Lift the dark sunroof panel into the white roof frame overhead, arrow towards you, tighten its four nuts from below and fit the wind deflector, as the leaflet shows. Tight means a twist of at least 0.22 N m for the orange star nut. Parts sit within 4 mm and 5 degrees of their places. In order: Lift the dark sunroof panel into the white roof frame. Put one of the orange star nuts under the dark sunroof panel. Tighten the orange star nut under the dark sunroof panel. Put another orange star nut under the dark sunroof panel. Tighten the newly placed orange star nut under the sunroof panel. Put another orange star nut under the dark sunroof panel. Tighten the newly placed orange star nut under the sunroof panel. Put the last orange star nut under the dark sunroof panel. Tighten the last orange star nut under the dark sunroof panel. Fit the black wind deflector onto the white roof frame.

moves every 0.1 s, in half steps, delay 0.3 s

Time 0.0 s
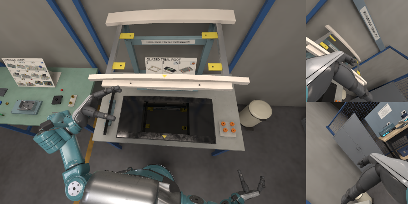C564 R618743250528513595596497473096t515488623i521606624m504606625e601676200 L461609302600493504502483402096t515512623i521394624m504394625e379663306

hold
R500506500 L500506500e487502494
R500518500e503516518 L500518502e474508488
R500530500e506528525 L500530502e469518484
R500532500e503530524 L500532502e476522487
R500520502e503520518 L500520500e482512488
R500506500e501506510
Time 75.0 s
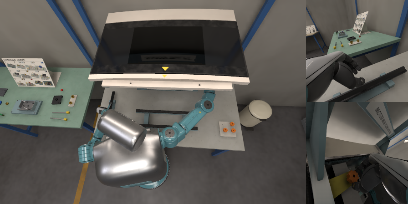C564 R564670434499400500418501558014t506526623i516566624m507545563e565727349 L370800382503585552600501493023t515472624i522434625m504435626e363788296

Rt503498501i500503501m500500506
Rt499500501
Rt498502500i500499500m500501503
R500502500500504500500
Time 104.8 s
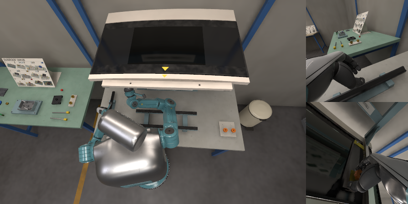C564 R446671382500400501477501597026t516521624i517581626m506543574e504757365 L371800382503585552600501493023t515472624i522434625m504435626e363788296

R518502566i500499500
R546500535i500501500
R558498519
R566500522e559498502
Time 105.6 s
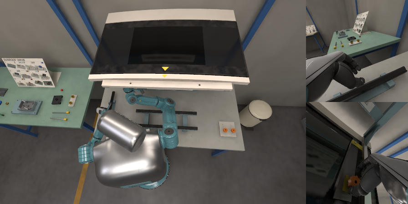C564 R448671391500400500477500597028t513515624i515573625m506543574e512756366 L371800382503585552600501493023t515472624i522434625m504435626e363788296

R440500477
R432498475
R449498512i499489499
R479500563
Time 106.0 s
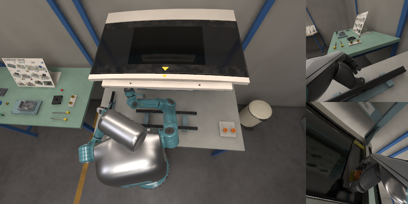C564 R446671382500400501477501597026t516521624i516582626m506543574e504757365 L371800382503585552600501493023t515472624i522434625m504435626e363788296

R518502566i500499500
R545500536
R558498519t502501500i500501500e559500505
R565500520t508503500e559498502
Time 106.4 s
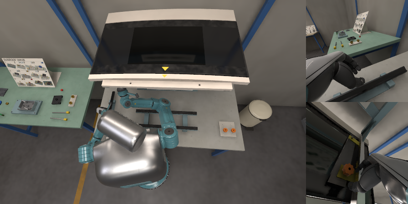C564 R437671388500400500477500597022t515521624i515572625m506543574e501755366 L371800382503585552600501493023t515472624i522434625m504435626e363788296

R556500488497500502500t512508501e540506497
R527502443t510512500e509514492
R483500436t502504500
R453498463t499500500
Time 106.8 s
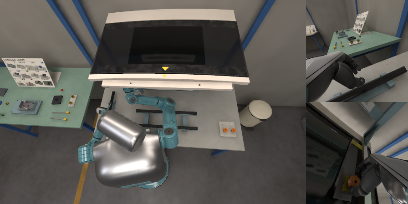C564 R448671391500400500477500597029t513515624i515573625m506543574e512755366 L371800382503585552600501493023t515472624i522434625m504435626e363788296

R438500478t497499500
R432498475t498499500
R451496511i499489499
R481498562
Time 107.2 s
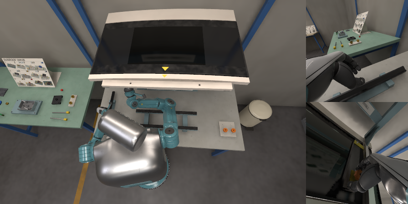C564 R446671382500400501477501597026t517521624i516581626m506543574e503757365 L371800382503585552600501493023t515472624i522434625m504435626e363788296

R518502566i500499500
R544502535e551496507
R558500519i500501501e561498506
R564500523t508504500
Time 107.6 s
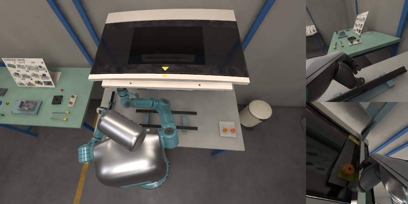C564 R438671388500400500476500597022t515520624i515572625m506543574e501755366 L371800382503585552600501493023t515472624i522434625m504435626e363788296

R553500487t511509500
R524502442t508512500
R483498436t501503500
R454498465t498500500
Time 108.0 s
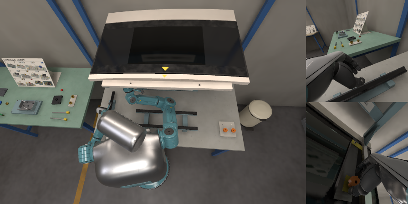C564 R448671391500400500477500597028t514516624i515573626m506543574e512755366 L371800382503585552600501493023t515472624i522434625m504435626e363788296

R438500478t498498500
R434498474i499494499
R451498511t499499500i499490498e470484504
R479498563
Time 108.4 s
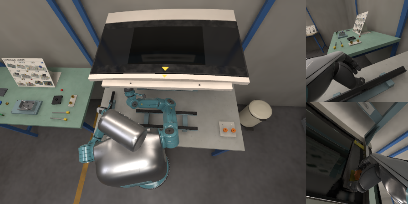C564 R446671382500400501477501597026t516521624i516581627m506543574e503757365 L371800382503585552600501493023t515472624i522434625m504435626e363788296

R518502566i500499500
R545500534i500501501
R558500519
R563500521t508504500
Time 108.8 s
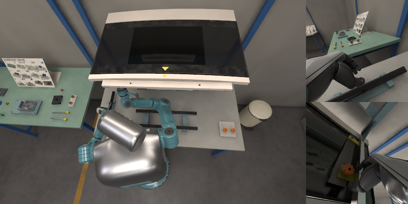C564 R437671388500400500477500597023t515520624i515572625m506543574e501754366 L371800382503585552600501493023t515472624i522434625m504435626e363788296

R553500487t512509501
R525502444t509512500e511510496
R484498437t502503500
R455498464t498500500
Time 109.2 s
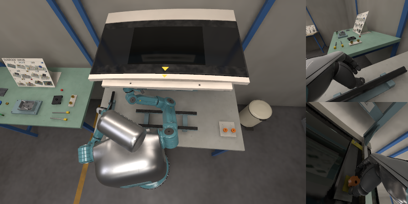C564 R448671391500400500477500597028t513515624i515573626m506543574e511756365 L371800382503585552600501493023t515472624i522434625m504435626e363788296

R440500477
R434498474t498499500
R448496510i499490499
R478498562
